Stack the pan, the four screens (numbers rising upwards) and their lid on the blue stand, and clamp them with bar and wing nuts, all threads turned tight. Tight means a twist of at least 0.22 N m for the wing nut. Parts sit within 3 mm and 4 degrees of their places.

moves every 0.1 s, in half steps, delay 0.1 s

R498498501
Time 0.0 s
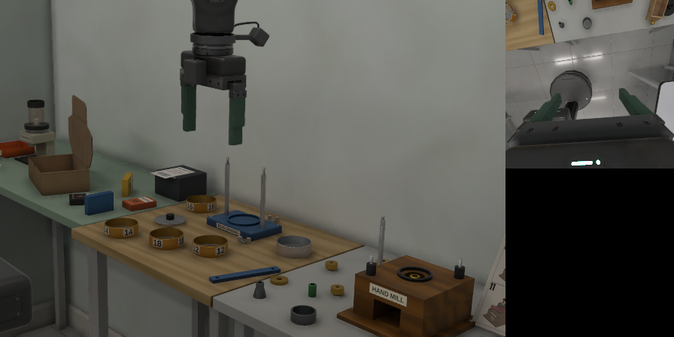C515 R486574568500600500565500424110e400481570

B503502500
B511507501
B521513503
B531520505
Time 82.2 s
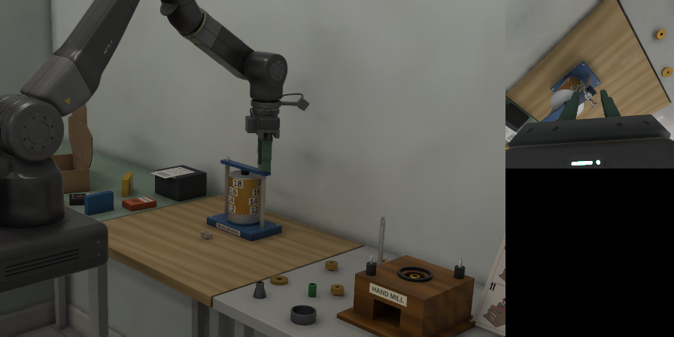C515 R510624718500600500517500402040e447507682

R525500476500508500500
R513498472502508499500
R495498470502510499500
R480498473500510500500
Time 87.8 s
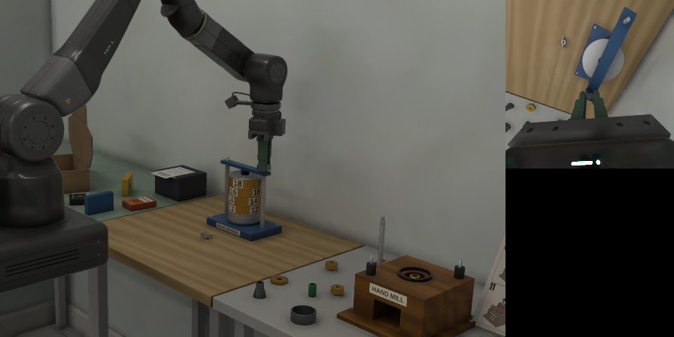C515 R509626719500600500531500595012e447508684

hold
R497500499500540500500
R497500499500580500500
R497500499500592500500
R497500499500592500500
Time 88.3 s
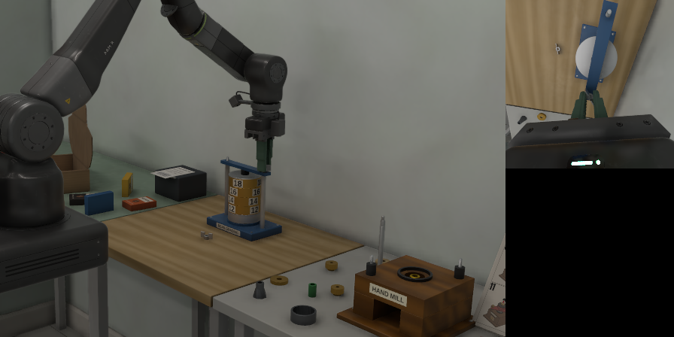C515 R509626719500600500565500576012e447508684

R497500499500594500500
R499500498500588500500
R499500498500554500500
hold
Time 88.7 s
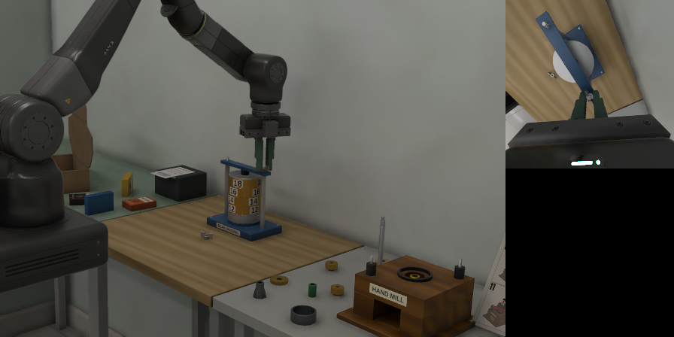C515 R509626719500600500598500522012e447508684

hold
hold
R497500499500548500500
R497500499500586500500
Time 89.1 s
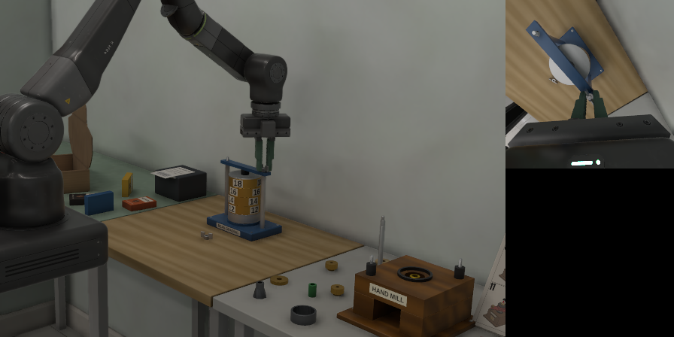C515 R509626719500600500599500514012e447508684

R497500499500562500500
R499500498500524500500
hold
hold
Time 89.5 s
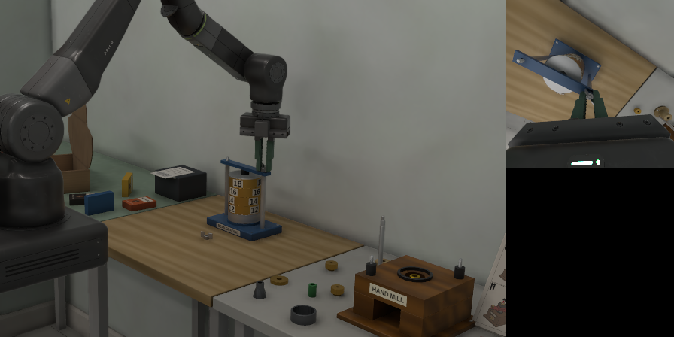C515 R509626719500600500598500478012e447508684

R499500498500504500528
hold
hold
hold
hold
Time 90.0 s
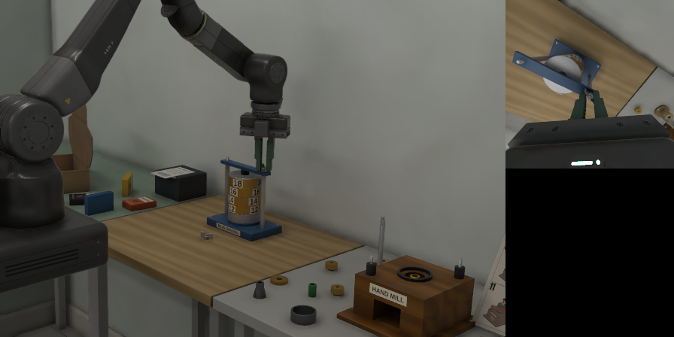C515 R509627719500600500597500477033e447508684

hold
hold
hold
R497484499502496499500
R497466499502490499500
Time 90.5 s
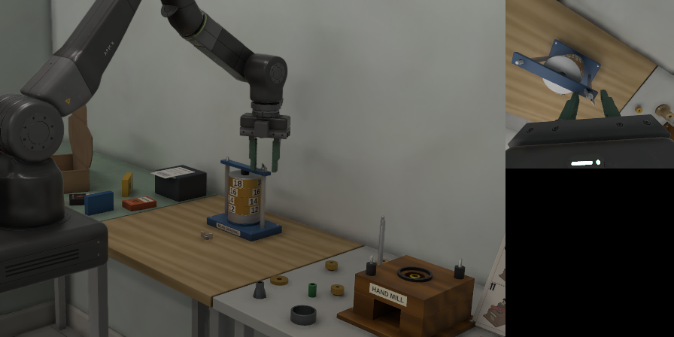C515 R509626719500600500598500478040e447507683

R491448497500480500500
R482444495500470500495
R468462492500466500500
R452492488500466500500
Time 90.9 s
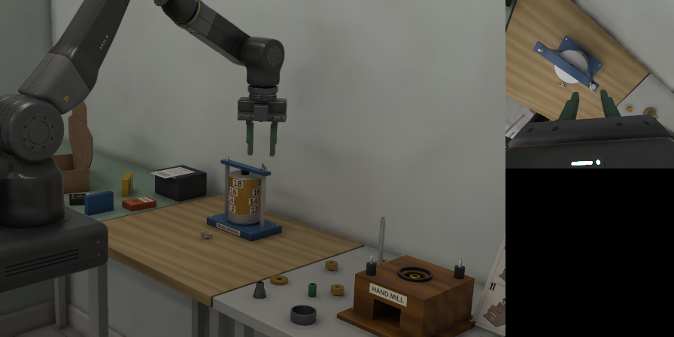C515 R505616718500600500600500498040e441501679

R438526485500466500500
R430550481500466500500
R428562480500468500500
R429566482500468500500
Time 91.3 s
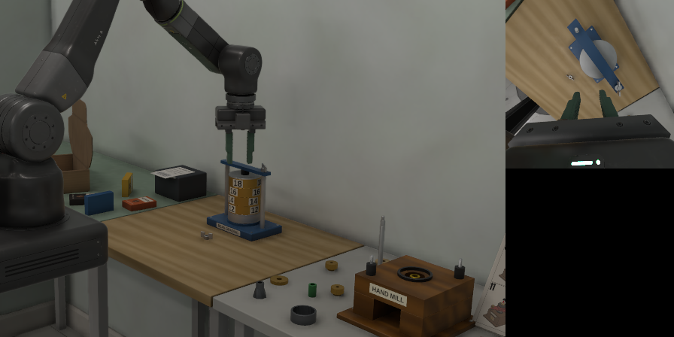C515 R491625714500600500597500524035e436499680

R437574484500466500500
R445580486500466500500
R456588488500466500500
R469590489500466500500
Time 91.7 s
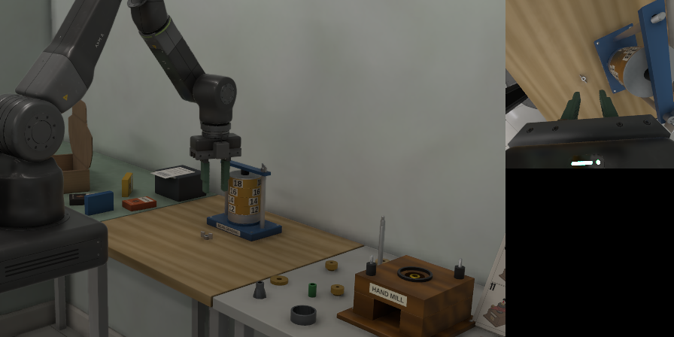C515 R479643711500600500588500548035e438505688

R482580495500470500500
R491564497500478500500
R496542498500488500500
R499524498
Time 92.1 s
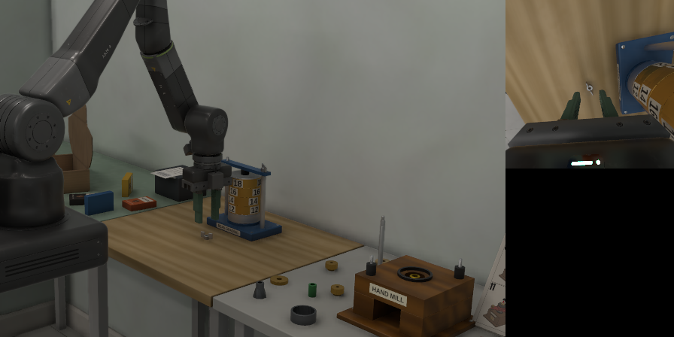C515 R476658711500600500578500563035e443514696

R499510498
hold
hold
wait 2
R500508500
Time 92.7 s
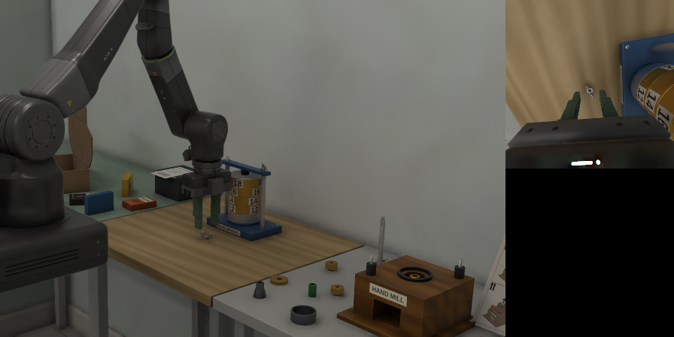C515 R476659710500600500578500563035e444515696

R499518498
R499524498
R499526498
R499522498
